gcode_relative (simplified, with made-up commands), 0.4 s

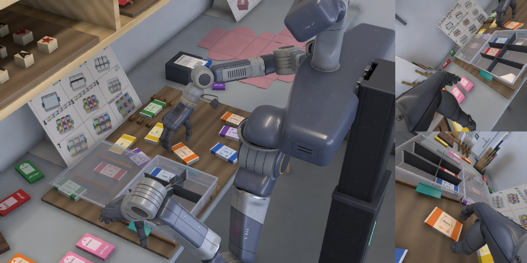R 499 -80 46, 0 0 -100, 38 92 0, 64, tips 15 7 124, 23 87 125, 7 86 126, -10 40 66, -21 39 60. L 342 401 173, 0 0 -100, -94 34 0, 96, tips 15 12 123, 21 -106 124, 4 -106 125, -13 -107 122, -28 -104 102. Base. Camera -250 1098 1188, 39 -68 -62, -87 -50 0

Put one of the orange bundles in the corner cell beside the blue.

T1 G91 G1 X0.9 Y0.0 Z-16.3 A0.0 B0.0 C0.0 S48.6
T1 M100 (thumb) 0.1 5.2 0.0
T1 M100 (index) 1.0 -6.7 0.0
T1 M100 (middle) 0.0 -6.7 0.0
